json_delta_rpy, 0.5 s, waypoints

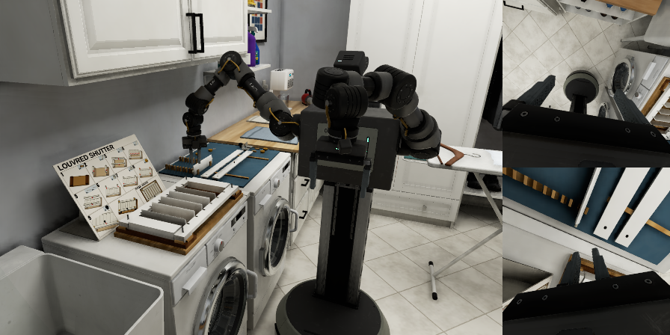R 67 -702 107, 0 0 -100, -63 77 0, 23. L 605 59 336, 0 0 -100, 0 -100 0, 110. Base. Camera 1396 180 692, -85 -38 -37, -41 91 0

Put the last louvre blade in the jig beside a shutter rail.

{"right": {"position": {"x": -159.4, "y": -42.4, "z": -8.4}, "rotation": {"roll": -0.1, "pitch": 0.0, "yaw": -37.1}}, "left": {"position": {"x": 0.4, "y": 0.4, "z": -0.2}}, "base": {"forward": 0.0, "left": 0.1, "turn_left": 0.0}}
